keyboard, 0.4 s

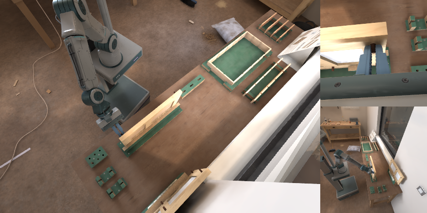R -145 806 196, 45 74 -51, -75 0 -66, 7. Base. Camera 1041, 5 92 39, 100 -5 0

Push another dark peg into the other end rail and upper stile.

> a2 w3 z17
